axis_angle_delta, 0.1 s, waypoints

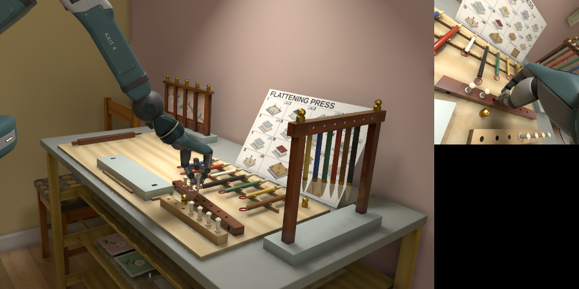R 614 154 79, 8 1 -100, 96 25 8, 0, tips 15 38 124, 16 56 125, 7 45 63. Base. Camera 654 -841 462, 1 96 -28, 100 1 5

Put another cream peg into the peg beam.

position: 0.0 0.1 -0.2; rotation: 0.61 -0.31 -0.73 0.3; gripper: 0.0; thumb: 0.1 1.2 -0.4; index: 0.2 -1.1 -0.4; middle: 0.0 0.0 0.0
base: 0.0 0.0 0.0
